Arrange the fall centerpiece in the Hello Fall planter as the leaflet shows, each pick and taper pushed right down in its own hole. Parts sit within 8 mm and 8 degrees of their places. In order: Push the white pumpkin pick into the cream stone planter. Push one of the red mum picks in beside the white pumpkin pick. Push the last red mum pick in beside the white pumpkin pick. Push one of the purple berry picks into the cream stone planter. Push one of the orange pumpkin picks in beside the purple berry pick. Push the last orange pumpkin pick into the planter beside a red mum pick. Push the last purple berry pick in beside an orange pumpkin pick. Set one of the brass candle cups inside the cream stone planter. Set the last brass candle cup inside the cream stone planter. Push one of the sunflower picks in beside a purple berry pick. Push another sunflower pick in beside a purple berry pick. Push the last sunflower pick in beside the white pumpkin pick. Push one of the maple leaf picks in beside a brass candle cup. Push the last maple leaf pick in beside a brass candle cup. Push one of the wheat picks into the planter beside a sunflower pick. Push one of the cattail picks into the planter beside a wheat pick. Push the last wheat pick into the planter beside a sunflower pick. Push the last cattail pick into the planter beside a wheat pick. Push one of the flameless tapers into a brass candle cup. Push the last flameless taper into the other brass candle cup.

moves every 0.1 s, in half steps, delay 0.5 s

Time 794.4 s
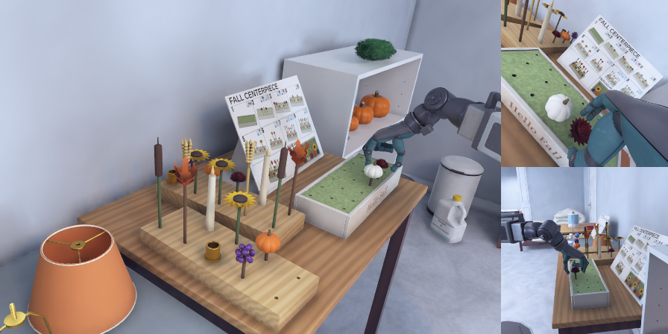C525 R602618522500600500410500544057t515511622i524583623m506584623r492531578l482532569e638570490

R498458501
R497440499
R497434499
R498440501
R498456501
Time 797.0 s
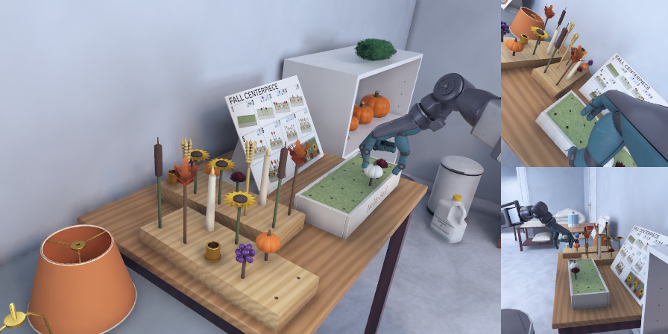C525 R586601478501600501410500544057t515512622i524584623m506584623r491531578l482532570e622556446

R465460511500498500500
R437470518500496500500
R412484525500492500500
R398496529502488499500
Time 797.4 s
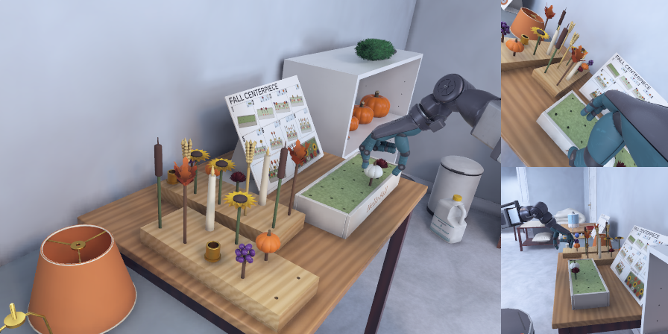C525 R586601478500600500410500544057t515512622i524584623m506584623r491531578l482532570e622556446

R391502533502486499500
R391504533503488501500
R390506531501488502500
R389508529501488502500
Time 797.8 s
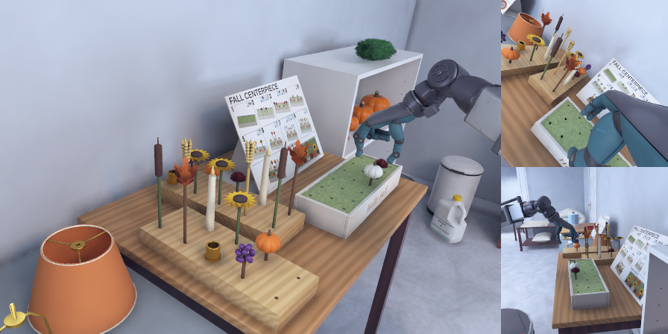C525 R579594480500600500410500543058t515511622i524584623m506584623r491531578l482532570e616549449

R388508527503486501500
R387506526503486501500
R387506519503488501500
R388508514501490502500
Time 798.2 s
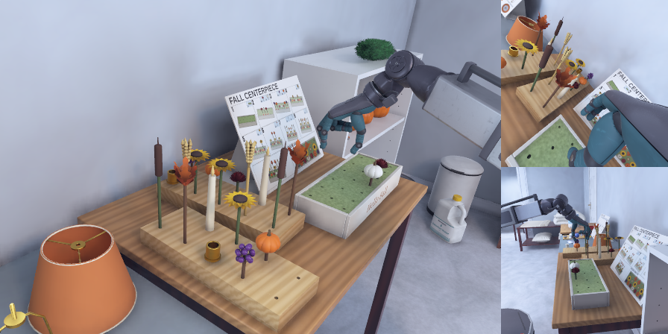C525 R558593487501600501406501534059t515511622i524584623m506585623r491531578l482532570e597548459

R386508506501490502500
R388508501503490501500
R407516493503492501500
R427530490501492502500
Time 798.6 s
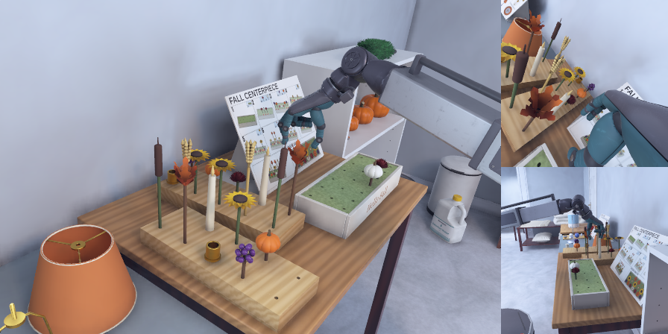C525 R531595494502600502403501524059t515511622i524584623m506585623r491531578l482532570e570548470

R455552491
R480568497
R495568498
R497554499
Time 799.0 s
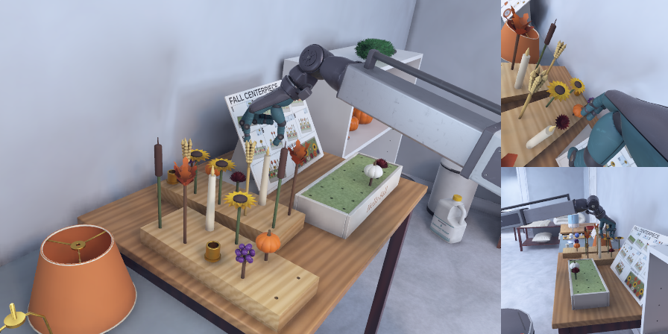C525 R511596495502600503402501518059t515511622i524584623m506585623r491531578l482532570e554549473

R500530500
hold
hold
hold
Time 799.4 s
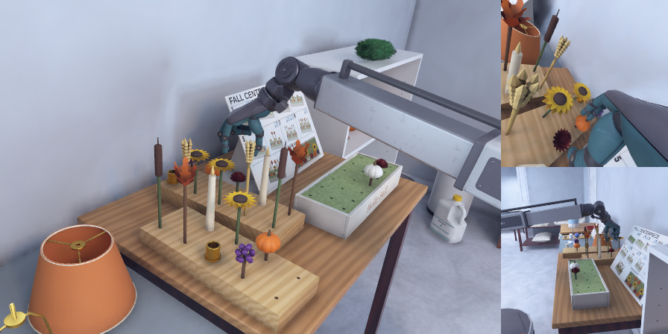C525 R500606493501600503401501514059t515511622i524584623m506585623r491531578l482532570e545558473

hold
R501522502
R504544503t500502500i500497500m500498500
R504550503i500498500m500499500
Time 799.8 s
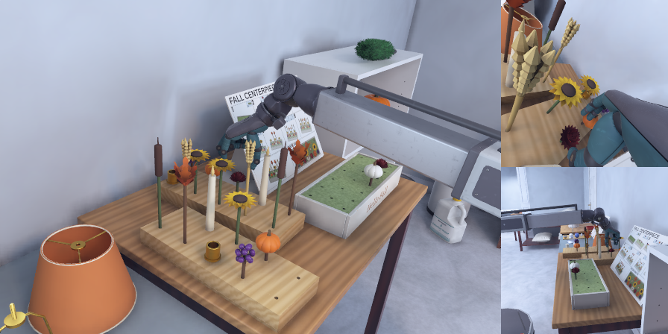C525 R500613493501600503401500514059t515511622i524584623m506585623r491531578l482532570e545564473

R501540502t500504500i500497500m500498500r500499497l501499499
R500524500t500502500m500498500r500500499l500500501
Rt500502500i500497500r500500498l501500500
Rt500499500i500499500r500501501l500501501
Rt500500499i500498500m500498500
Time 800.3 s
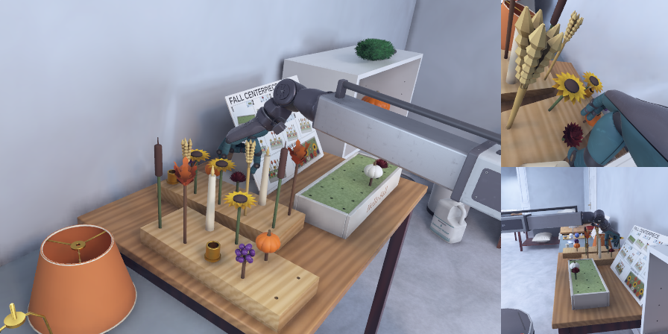C525 R501619494501600503401500514057t515512622i524583623m506584623r491531578l482532570e546570473

Rt500502500i500498500m500498500r500499498l501500499
Rt500502500i500496500m500497500r500499500l500500501
Rt500505500i500494500m500494500
Rt500507500m500492500
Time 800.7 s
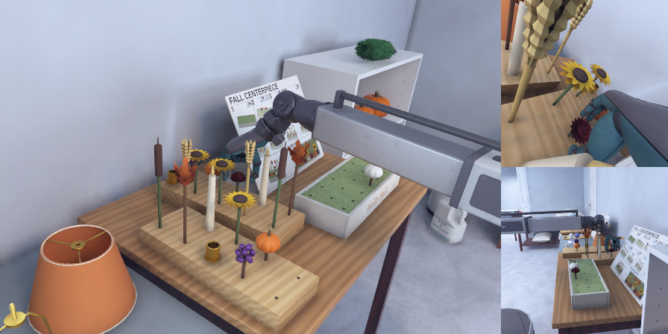C525 R501624494501600503401500514052t515515622i524580623m506582623r492531577l482532570e546573473

Rt500498500i500501500m500495500
Rt500500499i500499500m500499500
Rt500503499i499498500r500500497l501500498
Rm500499499r500499497l501499497
Rm500498499r500499496l501499496
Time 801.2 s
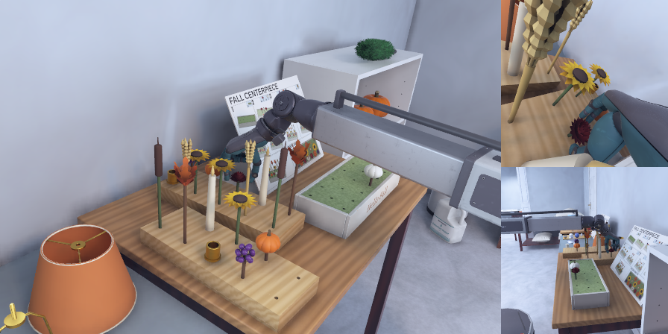C525 R501623494501600503401500514044t515516622i524576623m506576623r492531578l481532571e546573473

Ri500497500m500497499r500499496
hold
Rr500500497l501500499
R497496499
R499474498
R500448500
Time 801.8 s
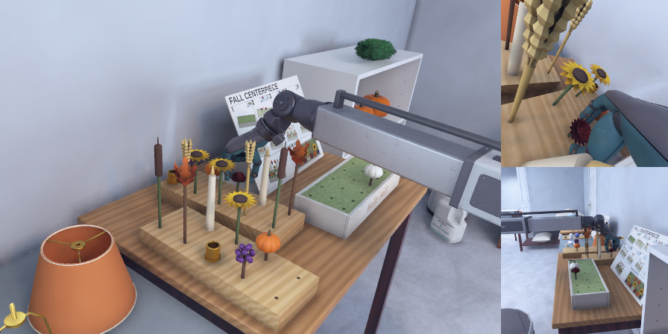C525 R501623494501600503401500514044t515516622i523575623m506575623r492530574l482531566e546573473

R500432500
R504426500
R525436505500504500500t500504500m500498500
R551450512500508500500
R579466518500516500500
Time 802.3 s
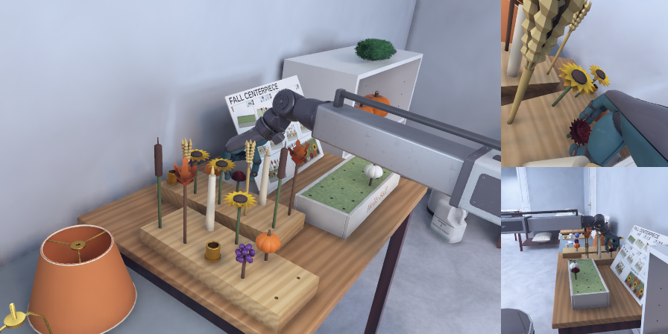C525 R501620494501600503401500514043t515516622i524574623m506574623r492530573l483531565e546568473

R596476521500520500500
R609486521500524500500
R611488520500522500500
R611490515499522498500
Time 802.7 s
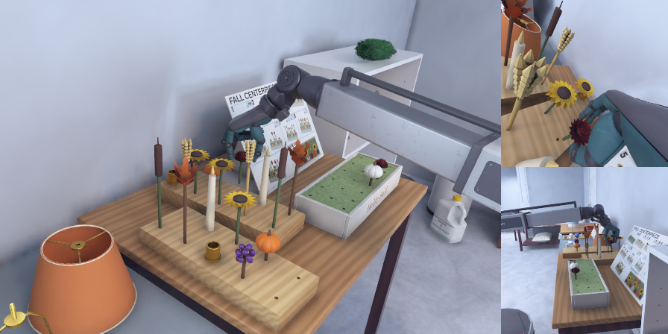C525 R504606495501600503401500516042t515517622i524574623m506574623r492530573l483531565e551557474

R612490513499522498500
R612490508501522497500
R611490502501522497500
R613490497499522498500t500504500i500497500m500497500
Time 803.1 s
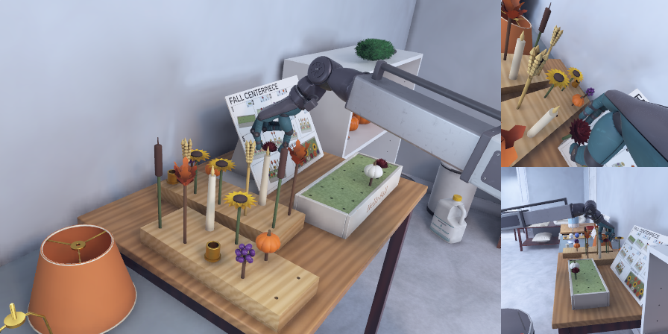C525 R525601499501600503405499531042t515517622i524574623m506574623r492530573l483531565e570554472

R611490493500522500500
R610494491502524499500
R606498489501526497500
R588510489499520498500
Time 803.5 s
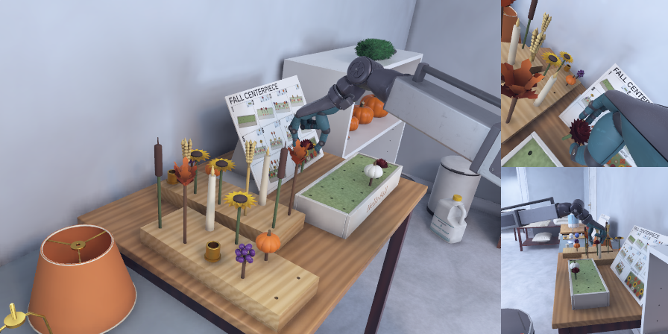C525 R546599501501600503410500544042t515517622i524574623m506573623r492530573l483531565e586553470

R565524492499510498500
R536536495499504498500
R514540497
R502528499
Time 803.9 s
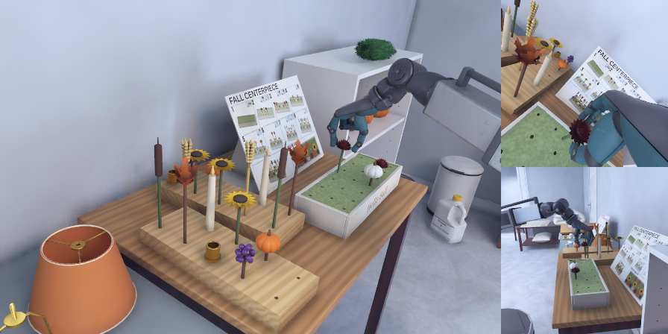C525 R573597500501600504420499560041t515517622i524573623m506572623r492530573l483531565e610552461

hold
hold
hold
hold
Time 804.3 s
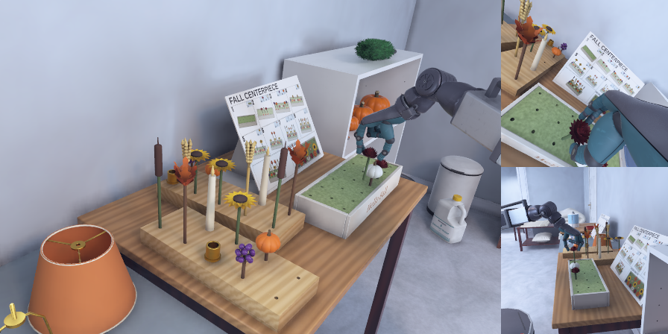C525 R585603498502600503425499566040t515517622i524573623m506572623r492530573l483531565e617557458

R496506493
R494512488
R495514489
R496512497
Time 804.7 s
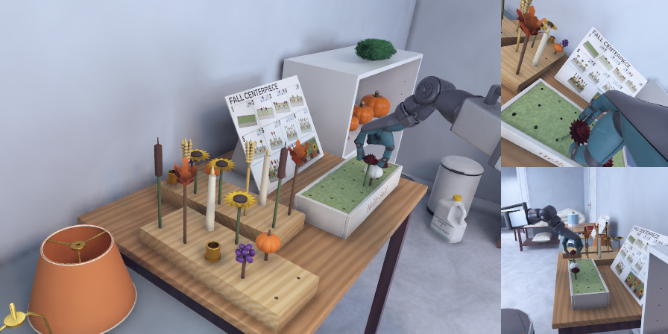C525 R586605498502600503425500566040t515517622i524573623m506572623r492530573l483531565e617558458

R497512504
R496514506
R496514506
R497514504
hold
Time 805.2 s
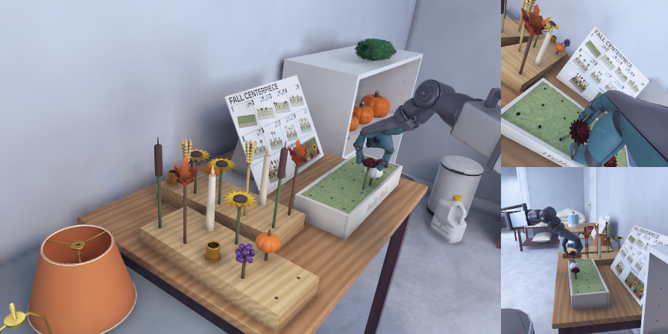C525 R585607497502600503425500566040t515518622i524572623m506572623r492530573l483531565e617560457

Rt500506499i500497500m500497500
R497500499
hold
hold
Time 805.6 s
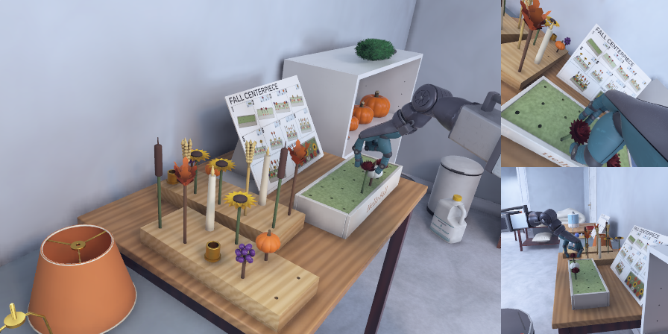C525 R585610498502600503425500566040t515518622i524572623m506572623r492530573l483531565e617562458

hold
R498514501
R498528501
R498536501
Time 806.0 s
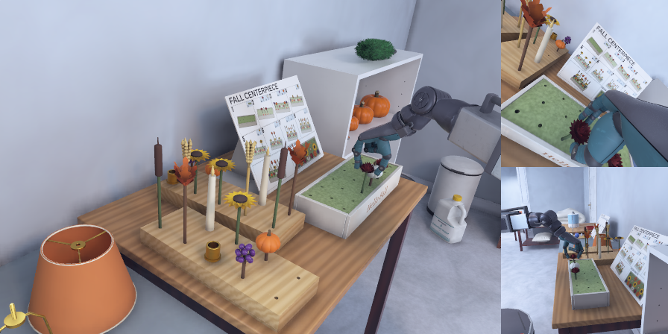C525 R585611498502600503425500566039t515518622i524572623m506572624r492530573l483531565e617563458

R500532500
R500520500
R497508499
hold
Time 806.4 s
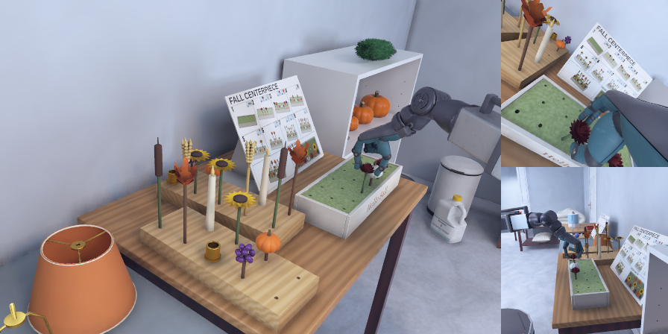C525 R585613498502600503425500566038t515518622i524572623m506572624r492530573l483531565e617566458

hold
hold
Rt500502500i500499500m500499500r500500499
Rt500499500i500501500m500501500r500500499
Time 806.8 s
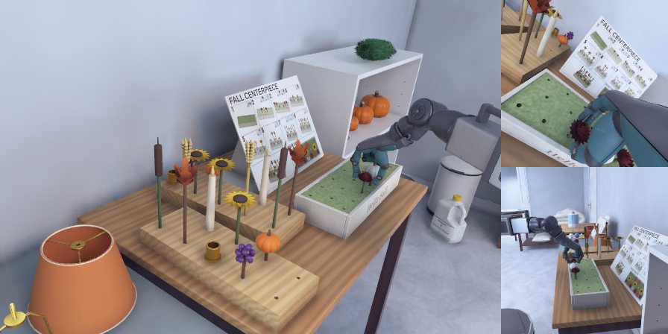C525 R585618498502600503425500566038t515519622i524572623m506571624r492530573l483531565e617569458

Rr499500500
Rt500499500i500501500m500501500r499500500
Rt500499500i500501500m500501500r500500499
Rt500498500i500502500m500502500r501500500
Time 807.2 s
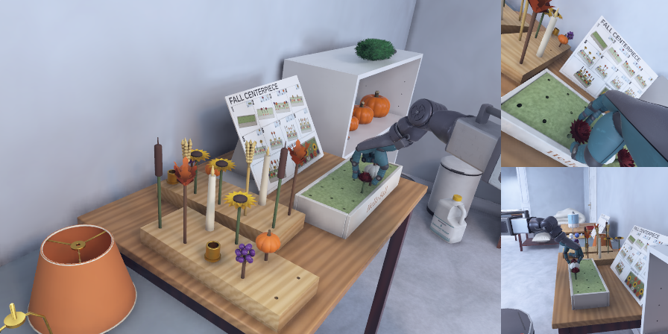C525 R585618498502600503425500566037t515519622i524572623m506571624r492530573l483531565e617569458

Rt500495500i500505500m500505500
Rt500493500i500509500m500510500r500501502l500501502
Rt500493500i500509499m500510499r499501503
Rt500496500m500506499r499501503l500501502
Rt500499500r499501503l500501502
Rt500502500l500501502
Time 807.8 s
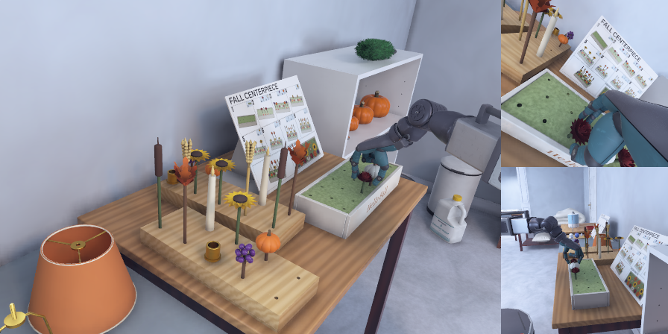C525 R585618498502600503425500566045t515515622i524575624m506575624r492530573l483531565e617569458

Rr500500501l500500502
Ri500499500
Rl500500501
R498486501l500500501
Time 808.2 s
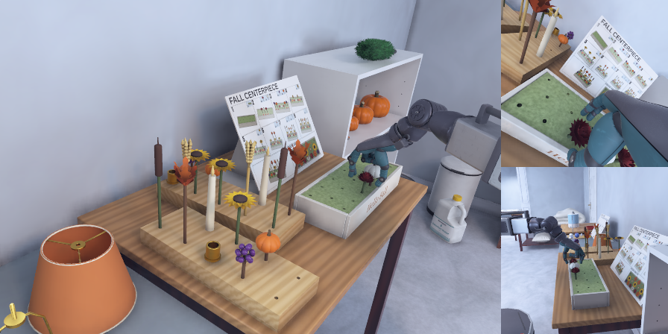C525 R585618498502600503425500566060t515509622i524584623m506584623r491531576l482532567e617569458

R498460501
R498440496l500500501
R495432491l500500501
R490442471t500503500i500497500m500496500
R483456444500498500500t501504500i500496501m500498500r500500499l501500500
R475474419r500499496l501500498
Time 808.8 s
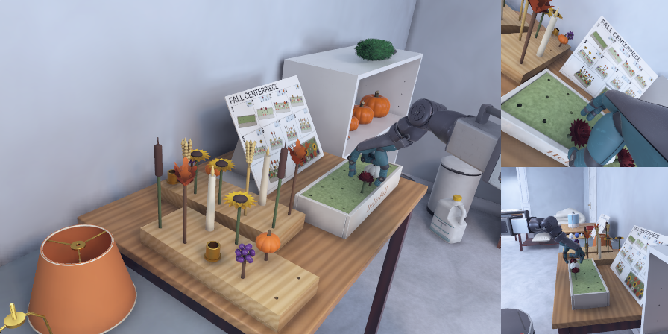C525 R585617498502600503425500566058t515511622i524583623m506584623r491531578l482532569e617568458

R466488403498496501500t500501500i500499500m500498500r500500499l500500501
R456496396t500501500i500499500l500500501
R447496399497496499500r500499498l501500499
R436496405t500499500i500501500r500500501l500501501
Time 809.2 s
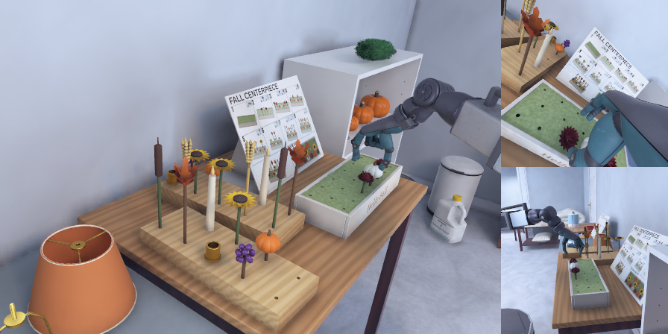C525 R584604496502600503425500566056t515512622i524583623m506583623r491531578l482532570e616558455

R428496411498496501500t500501500m500498500r499500500
R422496416498496501500t500502500r500500498l501500500
R417496421496494502500i500499500r500499496l501499498
R415498424t500499500i500499500m500502500r500500501l500500501
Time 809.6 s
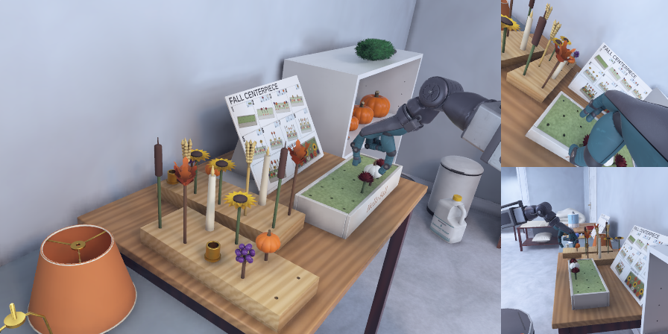C525 R577601473502600503423499564049t515515622i524579623m506580623r491531578l482532570e611555433

R411498426498496501500m500502500
R410496429498496501500r500501502
R408496430498496501500
R409496432499496503500
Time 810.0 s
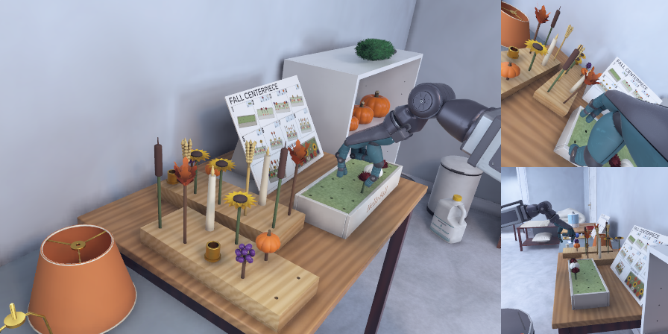C525 R564600457502600503422500563049t515516622i524580623m506579623r491531577l482532570e602555422

R408496430497496504500
R411496431496496502500
R408496430498494501500
R412502433
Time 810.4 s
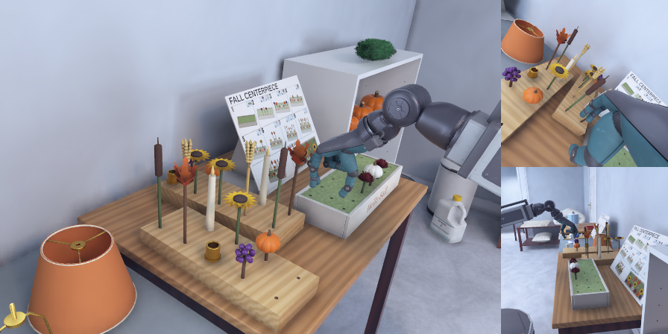C525 R543599439502600502420501560050t515515622i524580623m506580623r491531579l481532570e584554408

R419510438499496503500
R434522450
R457536468498498501500
R479548486
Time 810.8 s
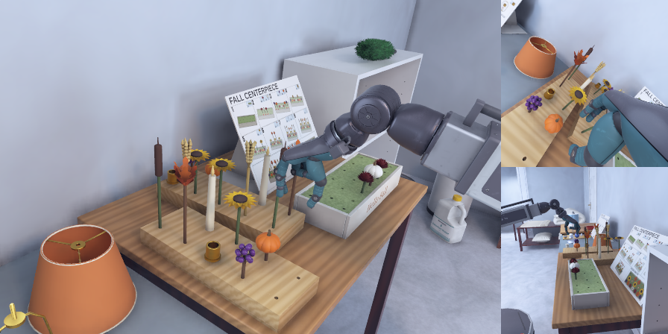C525 R527598426501600501419500558050t515515622i524580623m506580623r491532579l481532570e573553400

R493550495
R498538501
R499520503
hold
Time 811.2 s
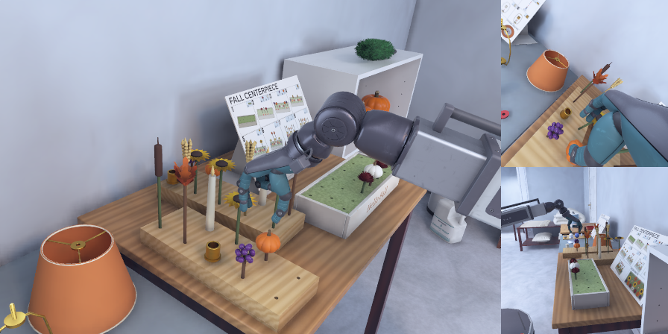C525 R510600413501600501417500556050t515515622i524580623m506580623r491532579l481532570e558554391

hold
hold
hold
R494514501
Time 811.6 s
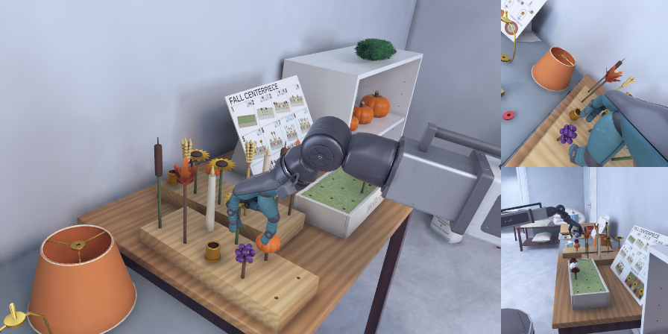C525 R507610410501600500417500556050t515515622i524580623m506580623r491532579l481532570e556562389

R488530499t500502500i500501500m500498500
R490540498t500503500i500497500m500497500
R496540500m500497500
R498534501
R499528503t500502500m500498500r500499499l501500500
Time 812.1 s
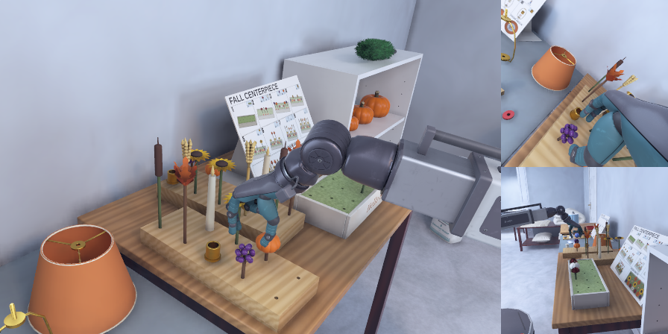C525 R507611411501600500417500556050t515515622i524580623m506580623r491532579l481532570e556563390

R500518500r500499497l501500498
R500506500t499500500m500501500r500500499l500500501
Rm500501500
Rt500501500i500496500m500498500r500500501
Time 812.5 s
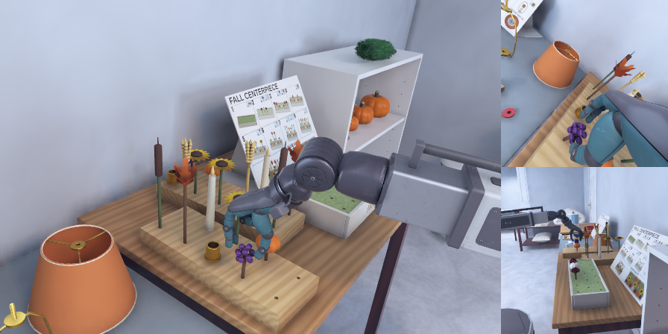C525 R506618410501600500417500556045t515518622i524577623m506577623r491532579l481532570e554568389

Rt500505500i500493500m500494500
Rt500509500i500493500m500491500
Rt500510500i500493500m500495500
Rt500500499i500494500m500495500
Rt501503498i499496499m500498499r500500498l501500499
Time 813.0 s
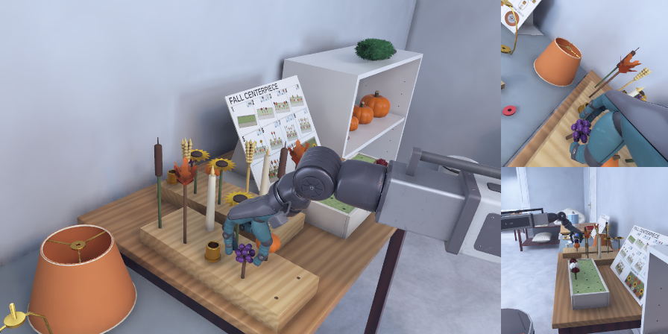C525 R506621410501600500417500556043t515518622i524577623m506577623r491531578l481532570e555572389

Ri499498499r500499497l501500498
Rr500499496l501500497
Rr500499496l501500497
hold
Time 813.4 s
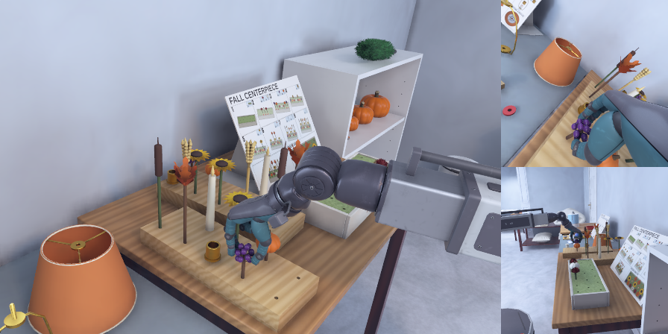C525 R506621410501600500417500556031t515524623i524570624m506570623r491531579l481532571e555572389

hold
R498476501
R498448501
R501426502
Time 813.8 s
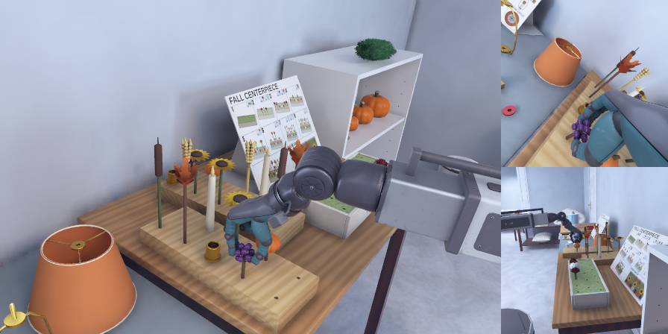C525 R506621410501600500417500556032t515523622i524569623m506569623r491531576l482532568e555572389

R501418502
R501420502
R502428504
R517444512t499504500r500500498
R538458521500502500500
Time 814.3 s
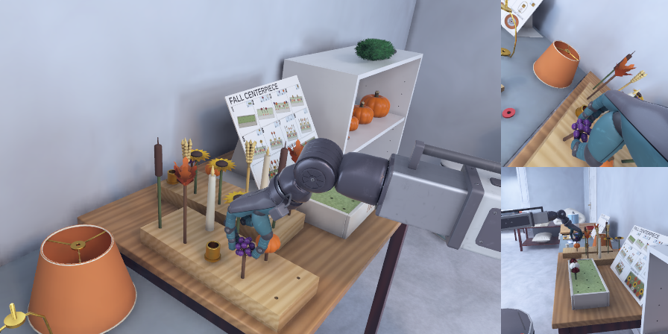C525 R506616410500600500417500556032t515523622i524569623m506569623r491530574l482532566e554567389

R565474535
R583486545500504500500
R594494553500506500500
R593500556
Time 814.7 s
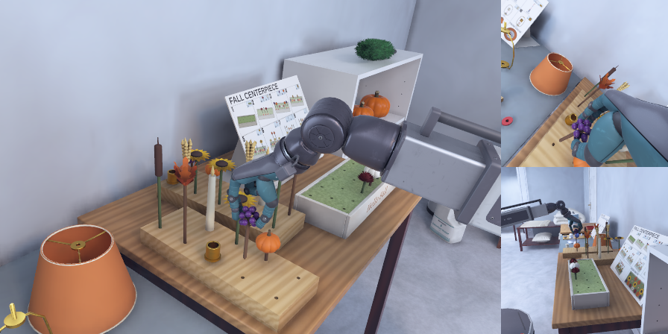C525 R507598411500600500417500556032t515523622i524569623m506569623r491530574l482532566e556551390

R589502560499504498500
R584502565499504498500
R580502574500506500500
R576502580502506499500
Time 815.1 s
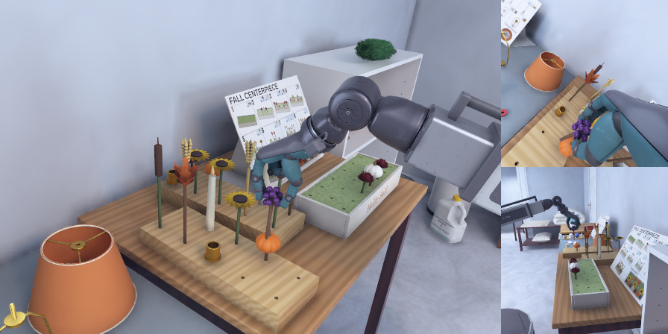C525 R521593418500600500418500558032t514523622i524569623m506570623r492530573l482532566e571549396

R571502583501506497500
R566500585
R558500592502504499500
R553502596502506499500
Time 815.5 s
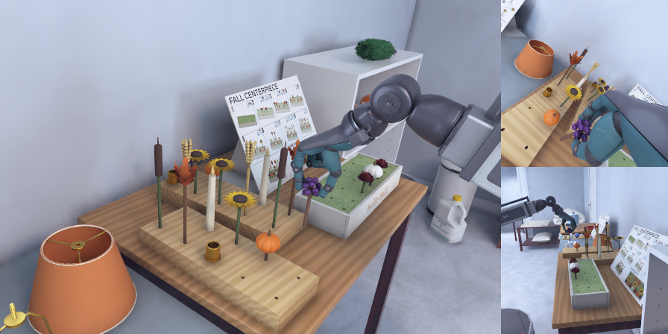C525 R540593431499600500420500560032t514523622i524569623m506570623r492530573l482532566e587549406

R548506595502506499500
R544510592500506500500
R535520579
R526530561501502497500
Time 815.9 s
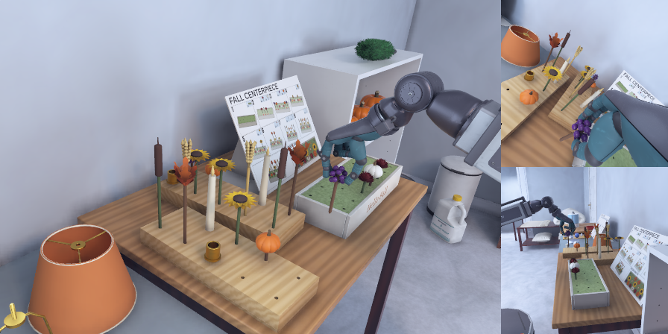C525 R555593449500600500422500562032t514523622i524569623m506570623r492530573l482532566e597549420

R514538536
R505538513t501504499l501500500
R498526501
R497510499
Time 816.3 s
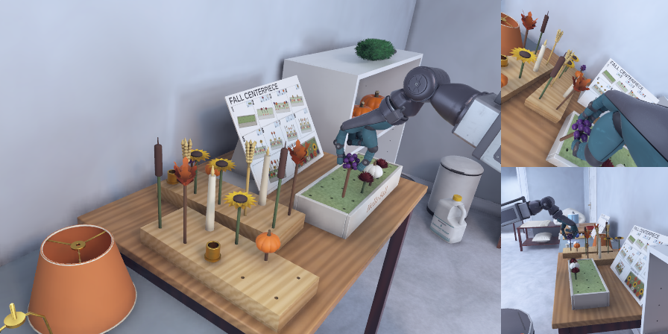C525 R565594469499600499424500566032t514523622i524569623m506570623r492530573l482532566e604551435

hold
hold
hold
R500510496
